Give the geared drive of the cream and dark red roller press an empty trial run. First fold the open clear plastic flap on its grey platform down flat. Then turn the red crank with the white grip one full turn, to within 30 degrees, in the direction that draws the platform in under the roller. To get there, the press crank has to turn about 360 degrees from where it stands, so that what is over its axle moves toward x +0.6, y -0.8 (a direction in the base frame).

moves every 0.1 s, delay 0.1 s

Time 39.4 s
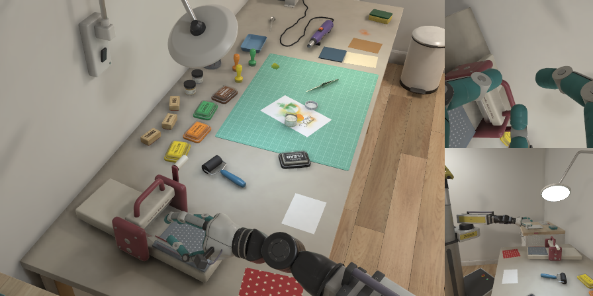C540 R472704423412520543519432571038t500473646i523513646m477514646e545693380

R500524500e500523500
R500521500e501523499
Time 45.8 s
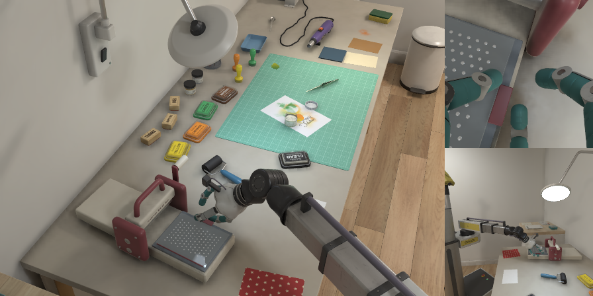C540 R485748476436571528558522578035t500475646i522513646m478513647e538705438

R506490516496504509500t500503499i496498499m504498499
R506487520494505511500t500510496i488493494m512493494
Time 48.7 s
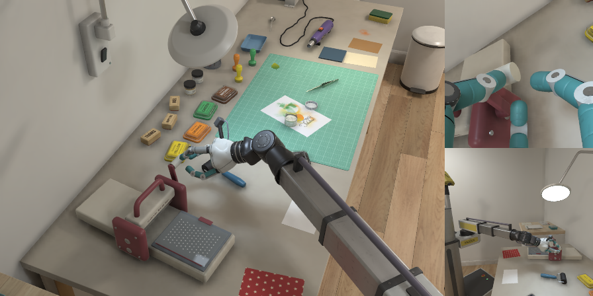C540 R473731509414543527550582527027t500477647i518511646m481511646e538705470

R481508511498500496500
R482511510497500494500
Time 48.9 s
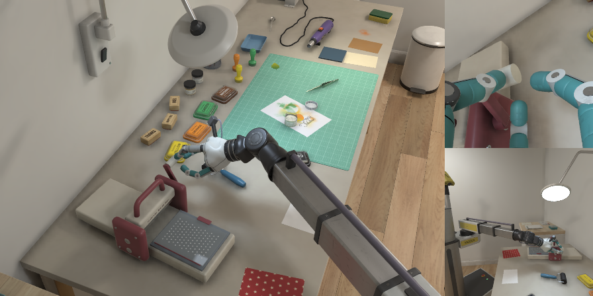C540 R468733512415546526552581526027t500478647i518511646m481511646e532705474

R485514508496500493500
R486516507495500492500
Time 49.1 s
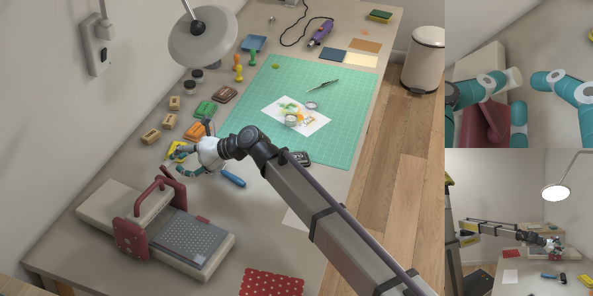C540 R465735513417550525555580524027t500478647i518511646m481511646e530705475

R489518506494500490500t500502499
R492520505494500489500
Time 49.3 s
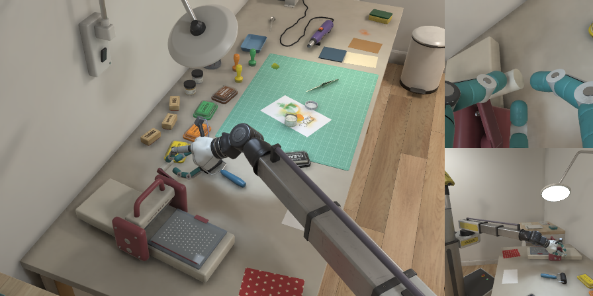C540 R463739514420556523560577521027t500478646i518511646m481511646e525705478

R496521503493500488500
R498521500493500487500t500501500
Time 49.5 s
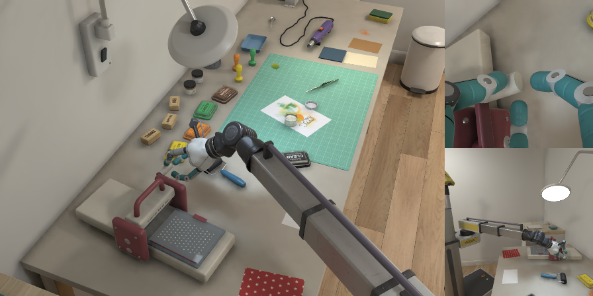C540 R461744515425563520566573518026t500479646i518511646m481511646e521705481

R501521498492500487500
R504520496492500486500
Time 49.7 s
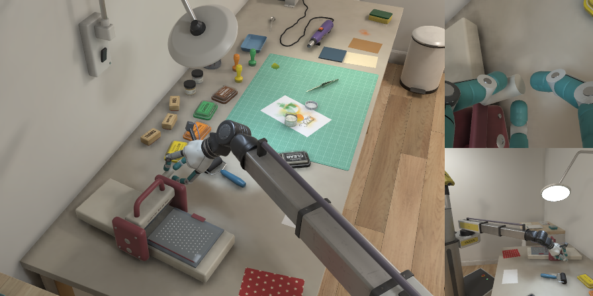C540 R461748515431571516572567514026t500479646i518511646m481511646e518705483

R508519494492500486500
R510517493493500487500
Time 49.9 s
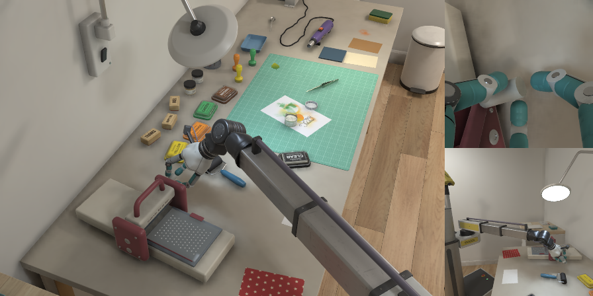C540 R463753513441580511580559509026t500479646i518511646m481511646e513704486

R513515492493500489500
R514512490494500490500
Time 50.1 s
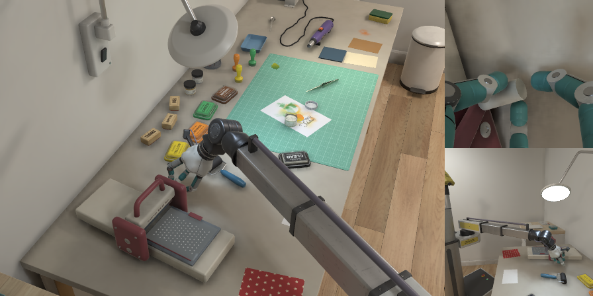C540 R466757512447585507585552506026t500479646i518511646m481511646e512705486

R515509490496500492500
R515505490497500494500
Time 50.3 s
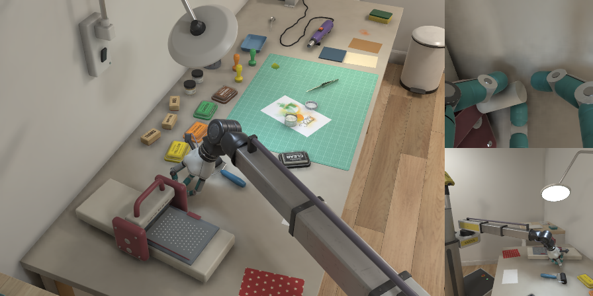C540 R469759510451587504587548505026t500479646i518511646m481511646e512705486

R514503491498500496500
R513502491499500498500t500500501i499499500m501499500
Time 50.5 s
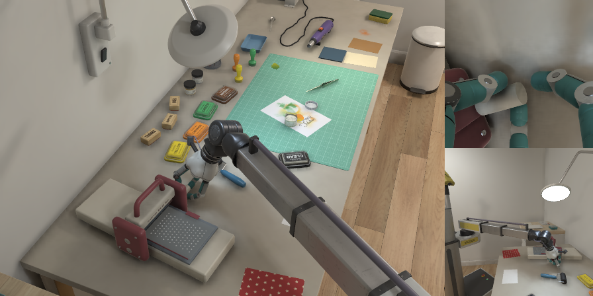C540 R473760508455589503589545504027t500479646i518511646m481511646e513705485

R512501491499500499500i496497500m504498500
R512500492t500500499
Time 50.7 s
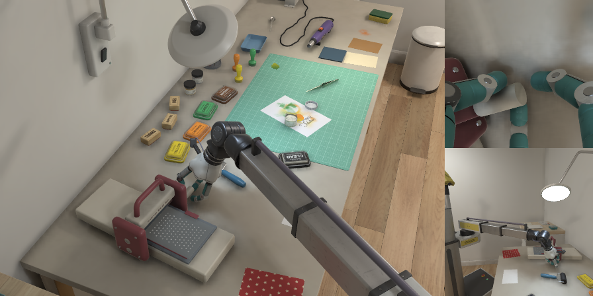C540 R474760506456590502590544504026t500478647i518511646m482511646e514705484

R511498493501500502500t500501499i496498500m504498500
R510496493502500504500t500501499i496498500m504498500
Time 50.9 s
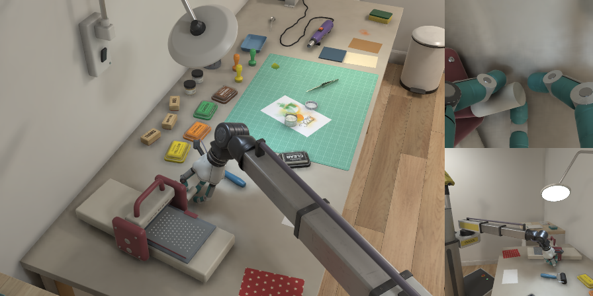C540 R477760505456590502590544503023t500477647i515509647m484509646e516705482

R508494493504500506500i499500500m500499500
R505492495505500508500t500505498i496498498m504498498
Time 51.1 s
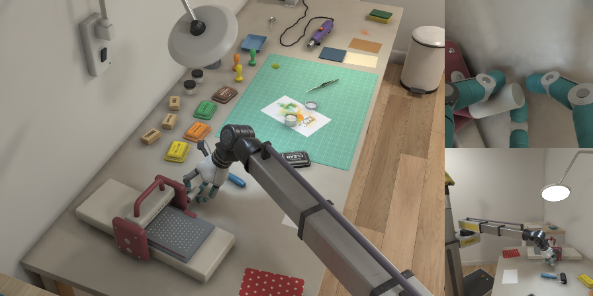C540 R479759503453588504588547504020t500477647i513508647m486508647e520705480

R504489497506499510500t500508497i493496496m507496496
R503487498506500510500t500509496i491494494m509495494
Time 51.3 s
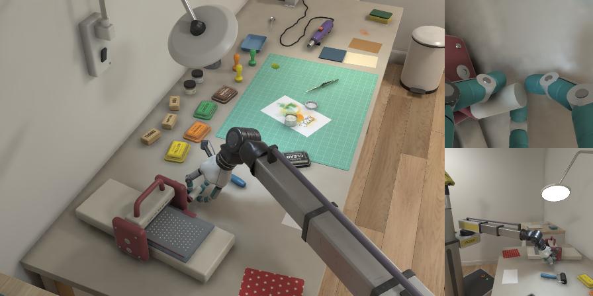C540 R480756502446584508584554507015t500480646i511507645m489507645e526705476

R502485499506500510500t500506498i495496497m505497497
R501485499506500510500t500502500i498498499m501499500
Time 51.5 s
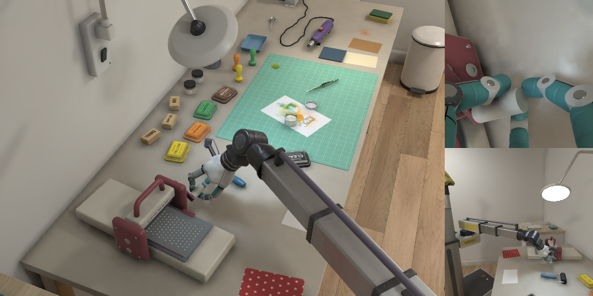C540 R480753502440579512580559509006t500485644i507505643m493505642e529705473

R501485500506500510500t500498501i502501501m499500501
R501486500506500509500t500496501i503502502m498501501
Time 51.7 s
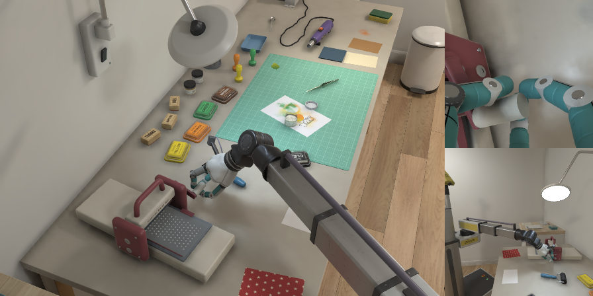C540 R480751502436575514577563511006t500485644i507505643m492506644e531704472

R501486500505500509500t500496501i503502501
R500486500505500509500t500499501i501501501m501498500
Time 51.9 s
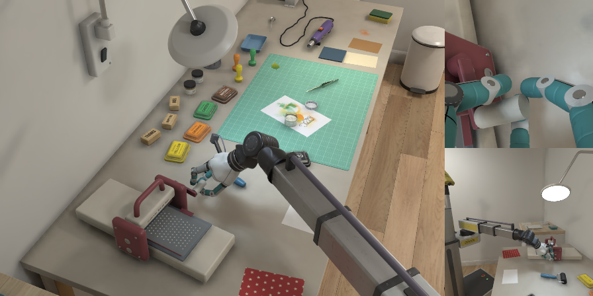C540 R480748502431570517573567514011t500483645i509506644m490508645e534704470

R501486500505500508500t500499500m501498499
R501487500504500508500t500498500i502502500m500498499
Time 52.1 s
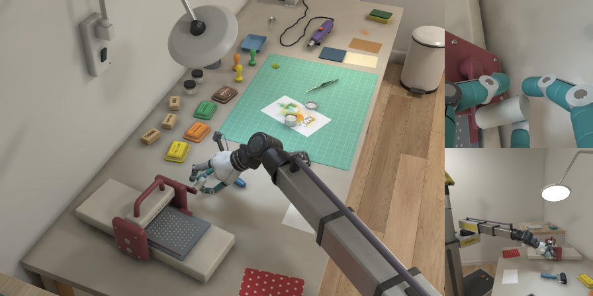C540 R480745502427565519568571517013t500482645i510507645m489508645e536704469

R502487500504500508500t500498500m499498498
R502486500504500508500t500499500
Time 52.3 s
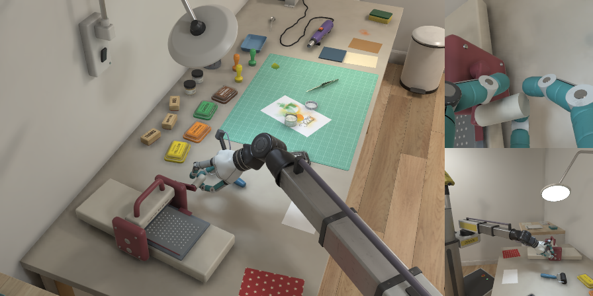C540 R480742503423561521564574519015t500481645i511507645m488508645e538704467

R501485500505500508500t500501500
R500483501505500508500m501497498
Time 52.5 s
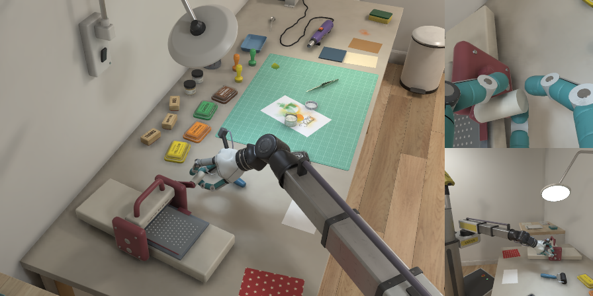C540 R480739503420555523560577521018t500480645i513509645m487509645e540705466

R499482502505500509500m502497498
R497481504505500509500t500501500i498498499m503496498
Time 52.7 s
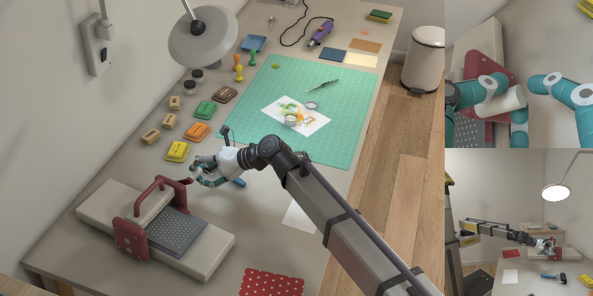C540 R480735503417550525555580524020t500480646i514511646m486509645e542705466

R494481506505500508500t500502499i497496498
R490483507504500507500i495495497m506494496
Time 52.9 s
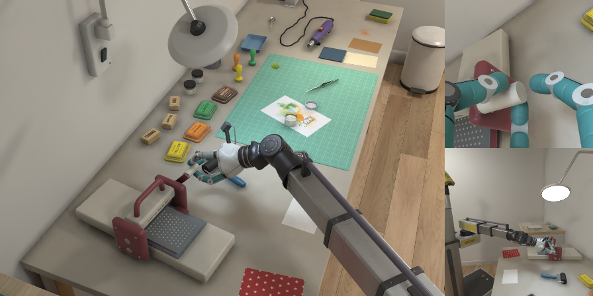C540 R479732505414543527550582527023t500480646i516512647m484510646e543705465

R489488507503500505500i494495497m507494496
R489493506502500503500i494496497m506494497
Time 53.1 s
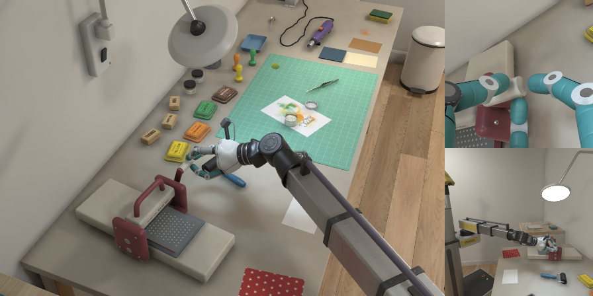C540 R476728506412539528546584529017t500482645i514509645m487508644e542705466

R493497504501500502500i497498499
hold
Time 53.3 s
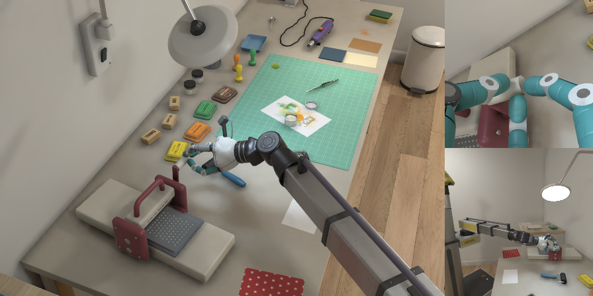C540 R475727508412537529545584530012t500482645i511507644m490504642e541704468

Rm501500500
Rm499502501
R500500500t500499501i500499500m497504502
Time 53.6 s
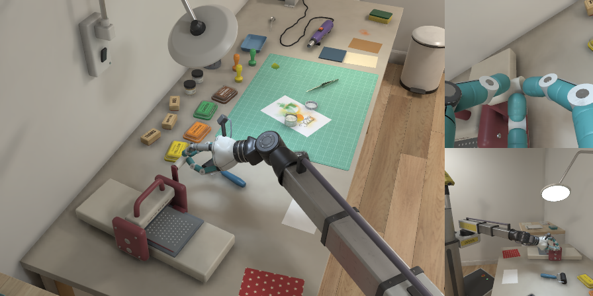C540 R474727508411536529544584530011t500482645i511507644m491504642e540704468

R505500500t500495501i505503501m493506503
R512500499500501500500t500491501i513507501m485510503
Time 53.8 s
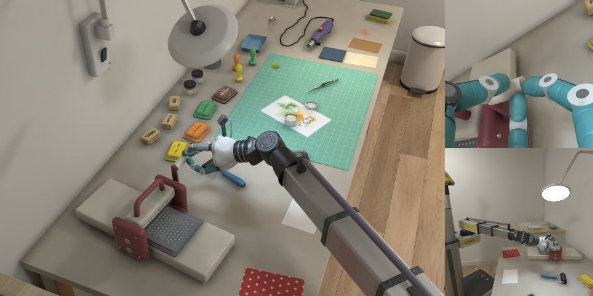C540 R475727508411536529544584530014t500481645i511507644m489506644e541704468

R521500499500503500500t500488501i516509502m484509503
R528500499500503500500t500487501i516509502m484509502
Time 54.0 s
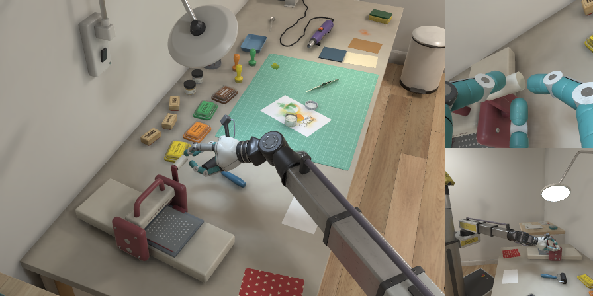C540 R479727507412536530545584530033t500474646i520512645m479512645e544704466

R535500498500504500500t500487500i514507501m487507501
R539500496500505500500t500488500i512507500m488507500
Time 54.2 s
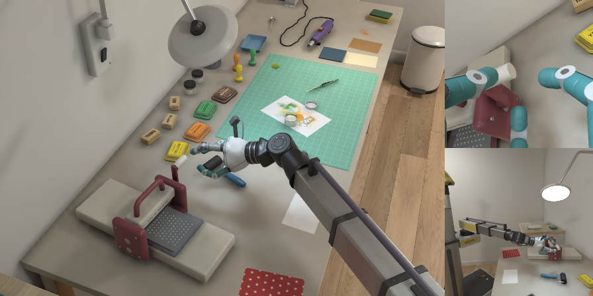C540 R484727507412536532545584529047t500467647i527516646m473516646e547704466

R541500495500505500500t500488500i511506500m489506500
R540500495500505500500t500490500i509505500m491505500
